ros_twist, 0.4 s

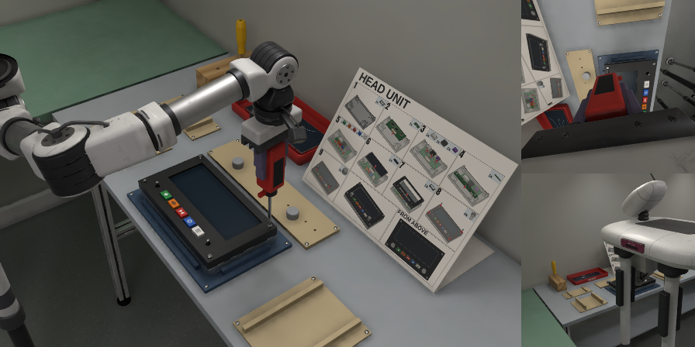R 630 -383 1069, 0 1 -100, -99 -13 0, 42. Base. Camera 99 -1079 1804, 45 61 -65, 81 -58 1

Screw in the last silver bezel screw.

twist: {linear: {x: -0.001, y: 0.101, z: 0.042}, angular: {x: 0.00, y: 0.00, z: -0.05}}
gripper: {position: 0.032}
cmd_vel: {linear: {x: 0.000, y: 0.000}, angular: {z: 0.000}}
